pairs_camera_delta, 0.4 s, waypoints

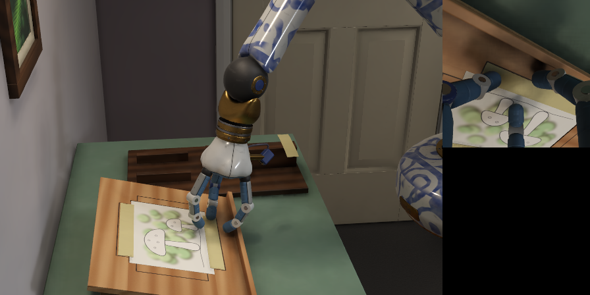R -14 125 1185, -21 94 26, 14 29 -95, 39, tips 0 -27 146, 24 14 147, -24 14 146. Camera 1472, -1 -90 -43

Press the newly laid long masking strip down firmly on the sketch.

position x=+0 y=+0 z=+2 rotation rx=-0.2 ry=+0.0 rz=-0.2 grip=+9 thumb thumb_x=+0 thumb_y=-13 thumb_z=+4 index index_x=+0 index_y=+0 index_z=+0 middle middle_x=+0 middle_y=+0 middle_z=+0
